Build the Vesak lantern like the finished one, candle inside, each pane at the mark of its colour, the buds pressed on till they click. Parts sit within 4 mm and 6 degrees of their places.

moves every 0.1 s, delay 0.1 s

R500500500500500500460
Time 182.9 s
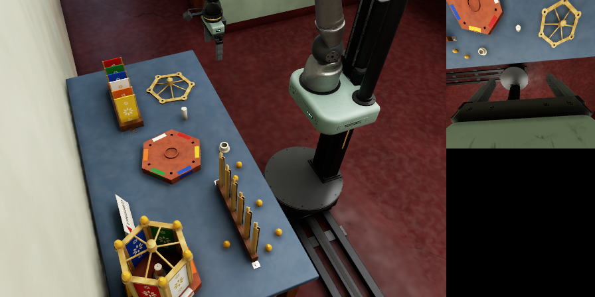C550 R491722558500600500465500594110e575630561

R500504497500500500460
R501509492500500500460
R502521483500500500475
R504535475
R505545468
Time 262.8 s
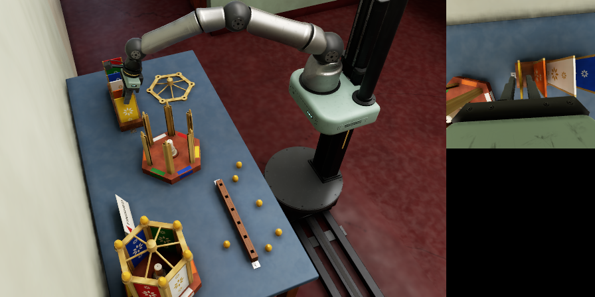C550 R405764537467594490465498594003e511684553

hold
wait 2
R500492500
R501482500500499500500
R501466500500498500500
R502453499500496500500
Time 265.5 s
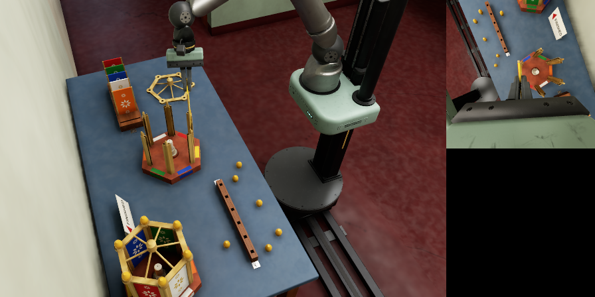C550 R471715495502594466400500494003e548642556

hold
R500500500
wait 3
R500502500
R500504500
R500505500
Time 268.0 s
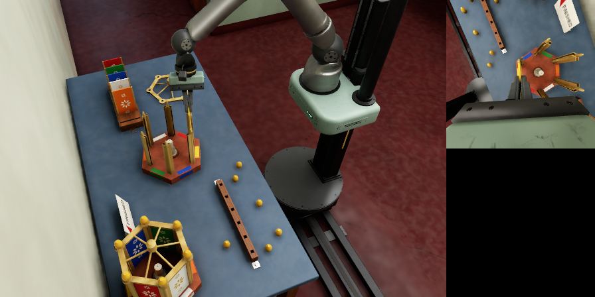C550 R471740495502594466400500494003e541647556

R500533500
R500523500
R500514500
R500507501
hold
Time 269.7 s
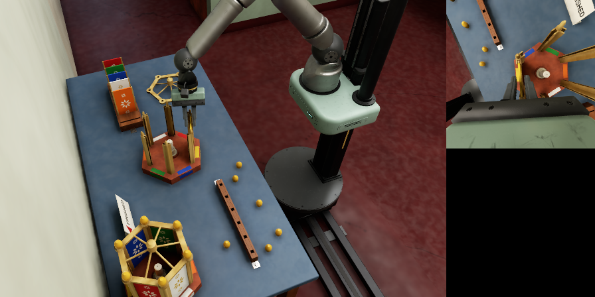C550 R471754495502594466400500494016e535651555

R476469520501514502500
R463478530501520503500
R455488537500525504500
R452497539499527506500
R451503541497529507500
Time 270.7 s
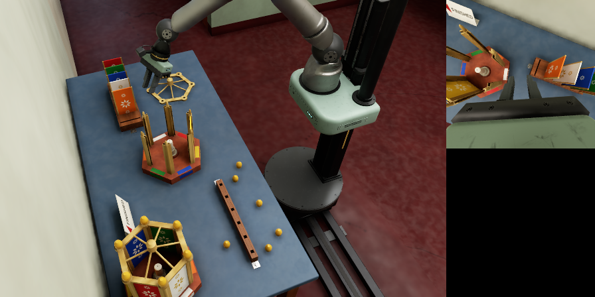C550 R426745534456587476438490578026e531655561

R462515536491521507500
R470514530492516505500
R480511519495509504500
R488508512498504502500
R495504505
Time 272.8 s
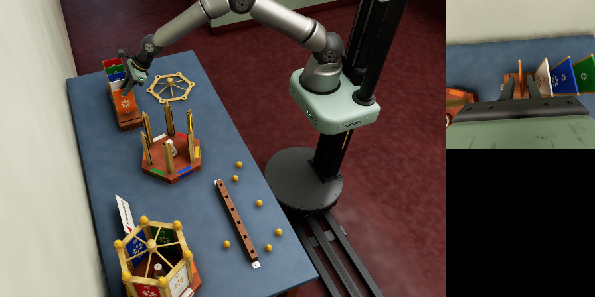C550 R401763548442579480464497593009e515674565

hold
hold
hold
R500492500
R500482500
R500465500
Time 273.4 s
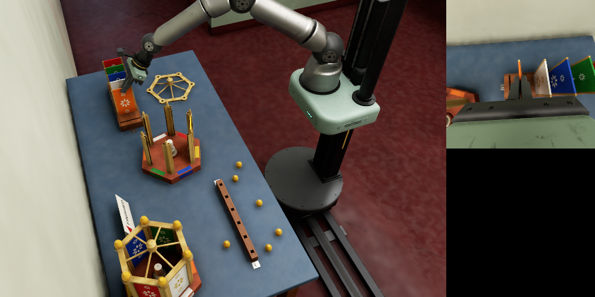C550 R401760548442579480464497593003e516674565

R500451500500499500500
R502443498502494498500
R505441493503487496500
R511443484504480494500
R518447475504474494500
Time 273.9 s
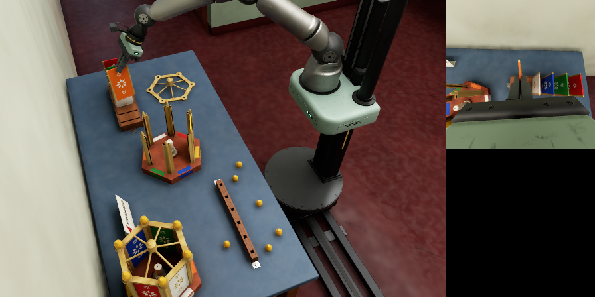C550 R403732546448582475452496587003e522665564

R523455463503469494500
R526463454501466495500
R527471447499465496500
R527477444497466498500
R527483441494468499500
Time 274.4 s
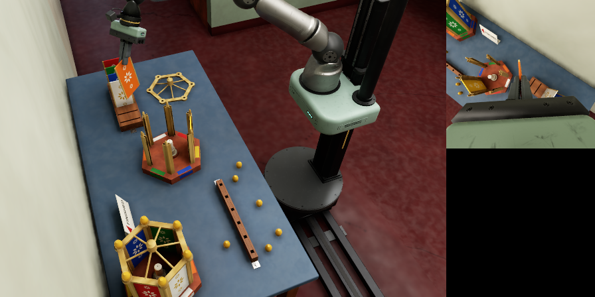C550 R416710522477586455410499544003e519668562

R527488442493471500500
R524495448493475501500
R520502456494480501500
R512513471495487501500
R505521485497493500500
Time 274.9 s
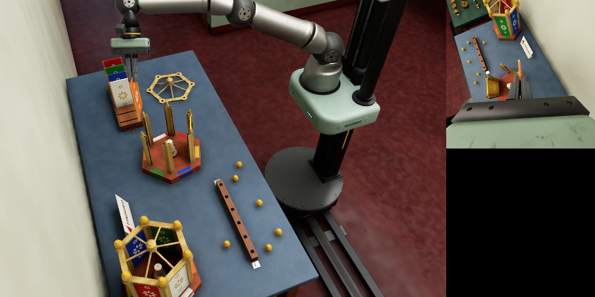C550 R429707494502580440400500498003e514678552

R502520496
R500516499
R500507501
hold
hold
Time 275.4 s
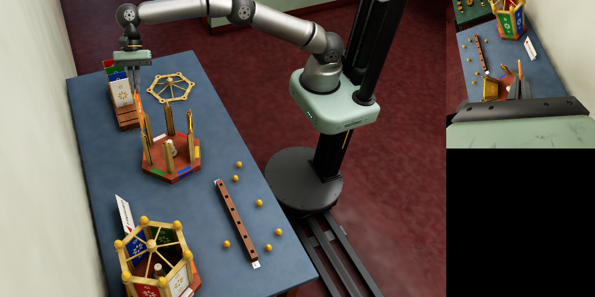C550 R430715492504579439400500494003e514678553

R500500500
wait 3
R500502500
R500504500499500501500
R500505500
R500505500
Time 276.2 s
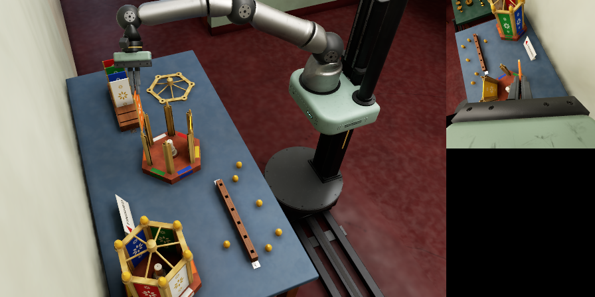C550 R430716492503579438400500494003e514677554

R499505500
R500505500
R500504501
R500504500
hold
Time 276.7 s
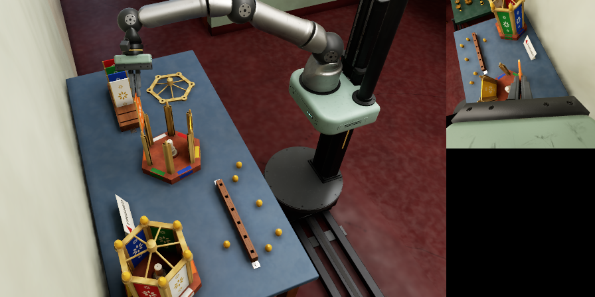C550 R430719492503579438400499494003e514677555

hold
hold
R500509500
R500521500
R500535500e499502501
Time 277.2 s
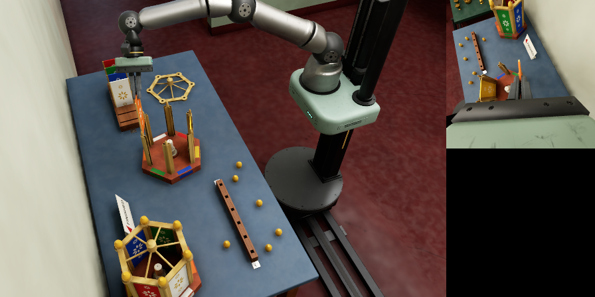C550 R430723492503579438400500494003e514677555

R500545500e497505501
R500550500
R500549501
R500542500
R500534500
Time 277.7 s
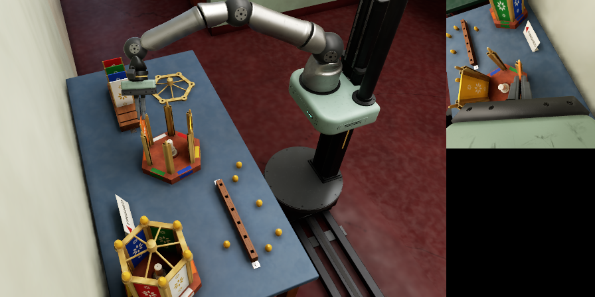C550 R430749492504578438400500494003e511683557

R500524500
R500515500
R500506500
hold
hold
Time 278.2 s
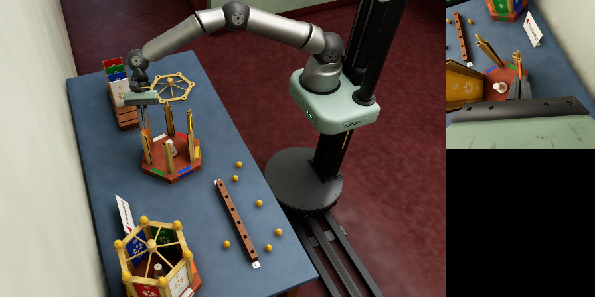C550 R430756492503579438400499494003e510685557

hold
R500500500500500500513
hold
hold
hold
hold
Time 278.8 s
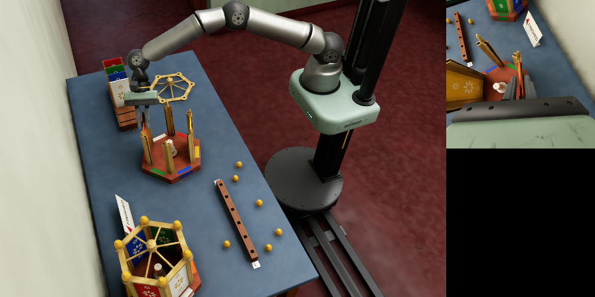C550 R430756492503579438400499494016e510685557

hold
R500491500
R499480501
R498469505502502499500
R495466512503507498510
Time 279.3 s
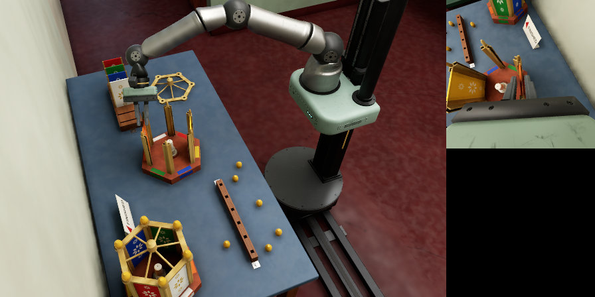C550 R429750493503579438400500494016e511684557

R487472529506515496500
R479483548509523494500
R473495558510530493500
R472503563509534494500
R472509564508536496500
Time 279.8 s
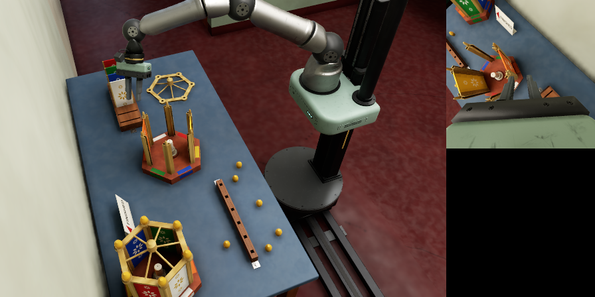C550 R418741519486588454409508542026e514676560

R473513564507537497500
R474516563505536499500
R475518562504533501500
R478517556502528502500
R482516546501522503500
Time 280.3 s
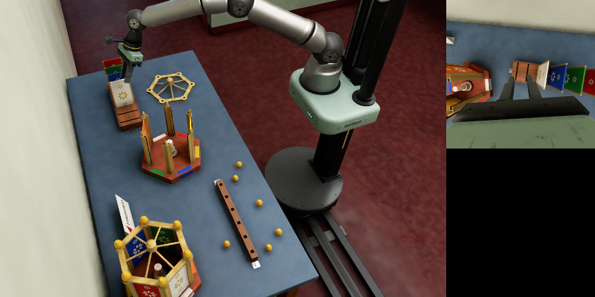C550 R405748551467591476449504586026e514677564

R488513532500513502500
R494509518500505501500
R497505508
hold
hold
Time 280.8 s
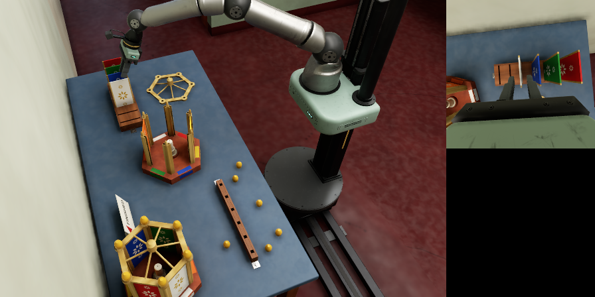C550 R401753563461590482464503593026e512681567

hold
hold
R497506499
R495513497500501500500
R493519496
R491520496
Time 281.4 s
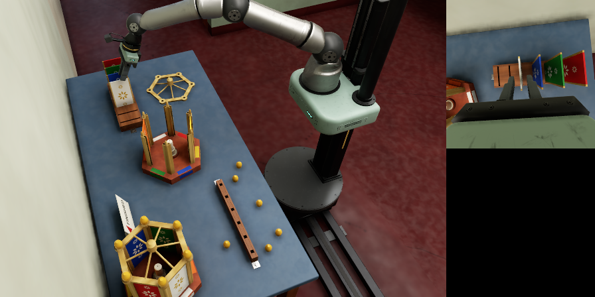C550 R399757562461590483465503594026e511684567

R492518497
R495512498
R498504499
hold
R500500500
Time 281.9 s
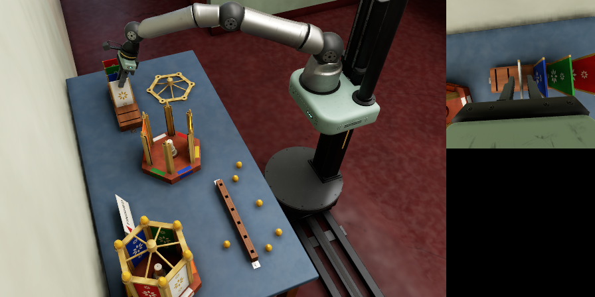C550 R396764561461590483465503594026e507692566

R500500500500500500474
hold
hold
hold
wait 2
R500492500
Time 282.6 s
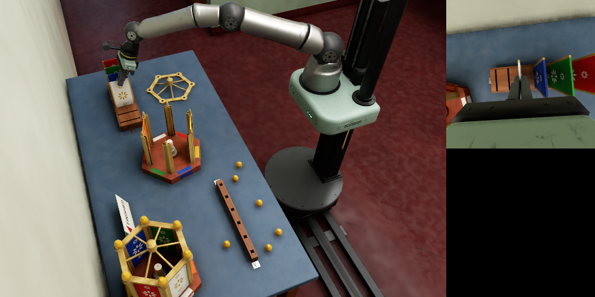C550 R396764561461590483465503594003e507692566

R500482500
R501467500
R503455498500499500500
R508447492500497500500
R513445486501496500500
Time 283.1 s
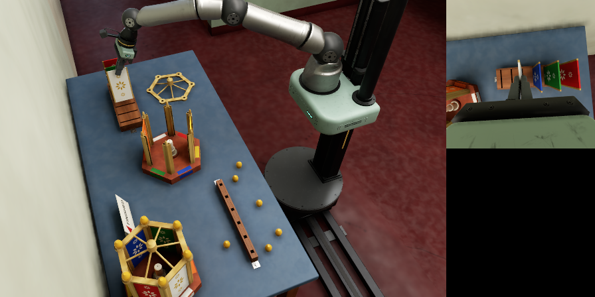C550 R398744560461590482463503593003e511683566

R521449478501496500500
R527455472501495500500
R532461467501495500500
R534466462500495499500
R535471459500495499500
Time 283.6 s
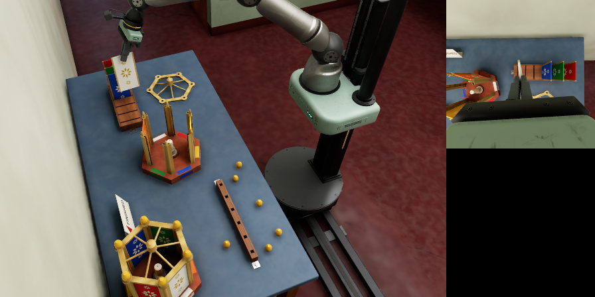C550 R411722546462590480456501590003e522665560

R536475458501495500500
R537479456501495500500
R536482456500495500500
R532488458500495500500
R529495462500496500500
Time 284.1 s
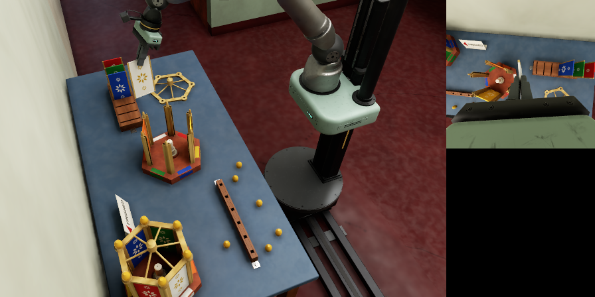C550 R432709519464590477447500585003e542647551

R521506472e514492488
R512514484500499500500
R505517493
R501514498
R500508500
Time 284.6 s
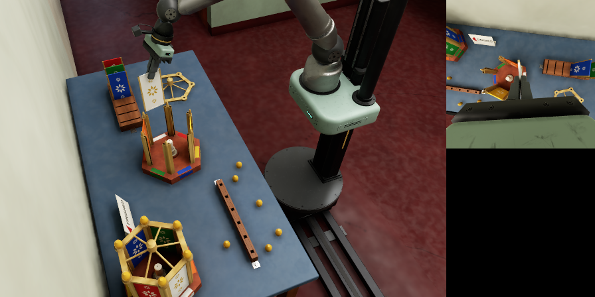C550 R439714511464590477445500583003e546644547

hold
hold
hold
hold
R500501500
R499503500
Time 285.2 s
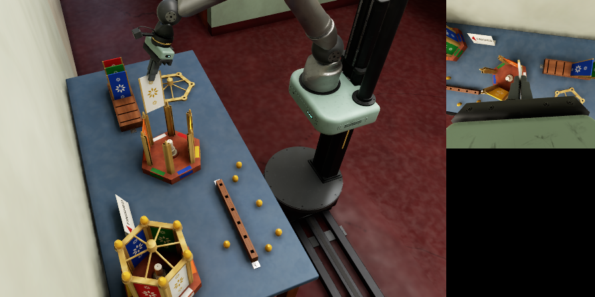C550 R439716511464590476445500583003e545645547

R499504500
R500505500
R500505500
R500505500
R500505500
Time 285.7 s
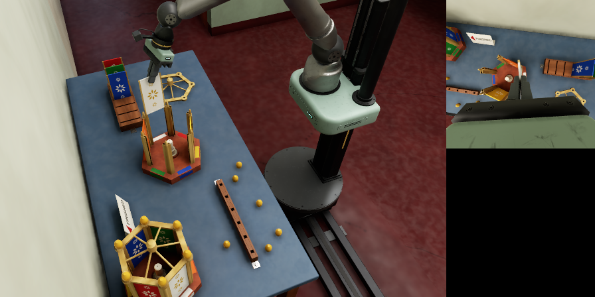C550 R438718511464590477445500583003e545645547

R500505500
R500504500
hold
hold
hold
R500509500
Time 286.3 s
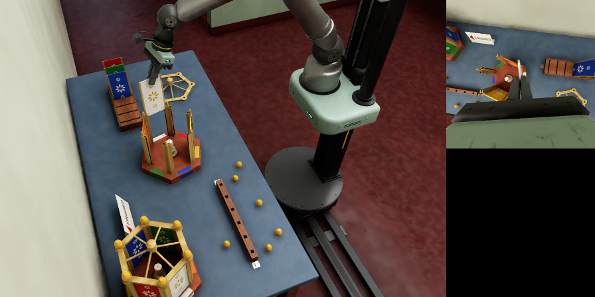C550 R438720511464590477445500583003e544645547

R500521500
R500535500
R500545500
R500550500
R500549500
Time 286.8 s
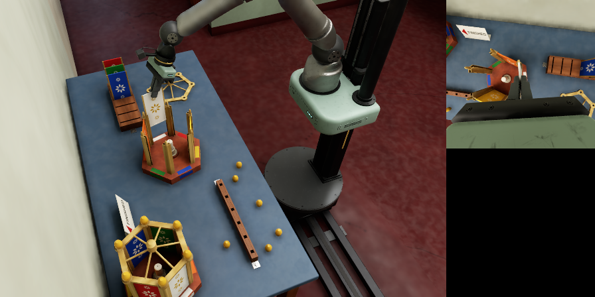C550 R438737511464590477445500583003e541648547

R500542501
R500534501
R500523500
R500514499
R500506500
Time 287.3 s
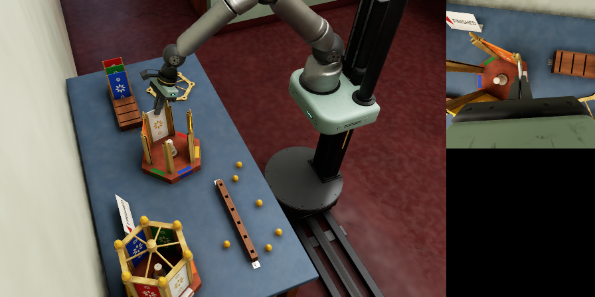C550 R438756511464590477445500583003e533655546

hold
hold
hold
R500500500500500499513
hold
hold
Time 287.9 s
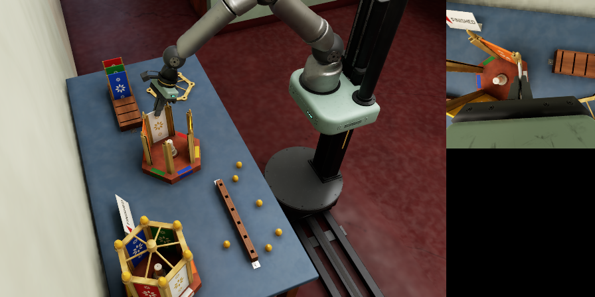C550 R438757511465591476445500583016e532655546

hold
hold
hold
R500491500
R499481501
R495473506
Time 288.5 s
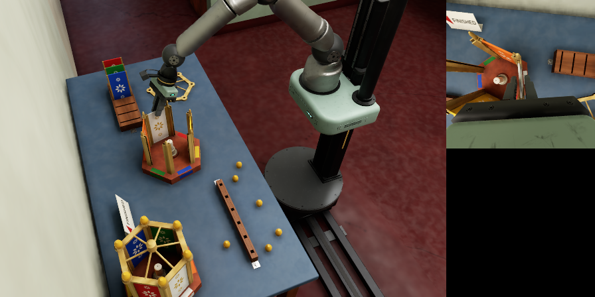C550 R438754511465591476445500583016e533655546

R489471514500501501510
R478479530500503501500
R469491544499504501500
R463501552499505501500
R463505554498505502500
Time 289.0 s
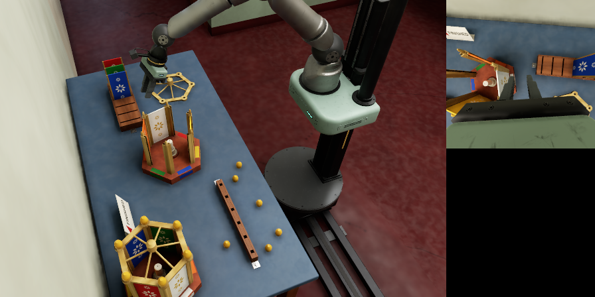C550 R427744527463590478449500586026e532654552

R464509554498506502500
R464510556498507502500
R465510556498507502500
R466510556498506502500
R471510550499505502500
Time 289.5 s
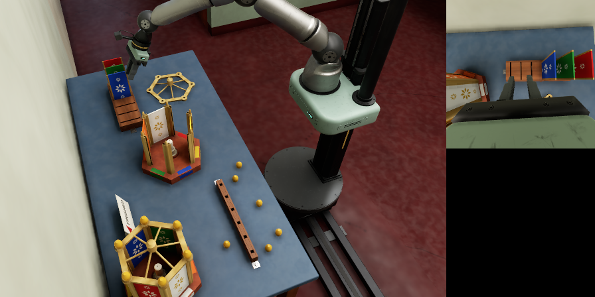C550 R406750561457588479460502592026e517672569

R476509542499505502500
R483506529
R490505517
R496503507
hold
